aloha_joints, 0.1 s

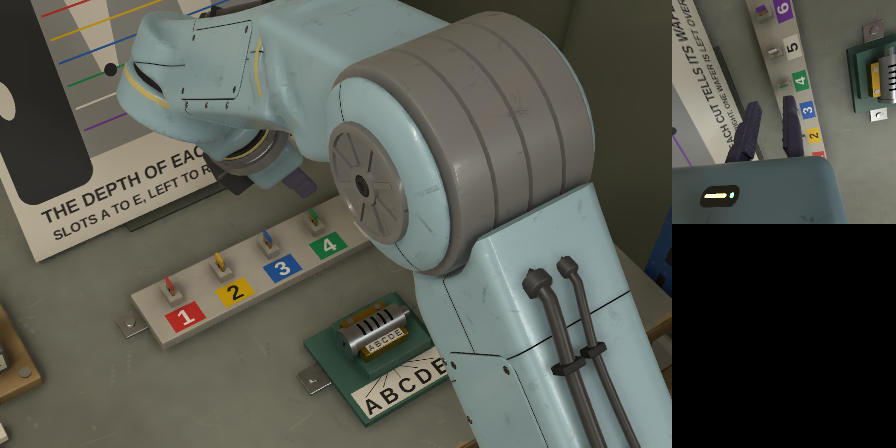R joints 2 42 2 86 -57 68 -80, 638 -98 96, 0 -50 -87, -99 9 -6, 26. Torso joints 465. Camera 118 228 770, 52 -37 -77, -55 -83 3
[0.027, 0.732, 0.039, 1.508, -0.990, 1.188, -1.393, 0.36, 0.465]

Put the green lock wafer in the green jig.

[0.037, 0.758, 0.050, 1.514, -1.008, 1.158, -1.454, 0.36, 0.465]
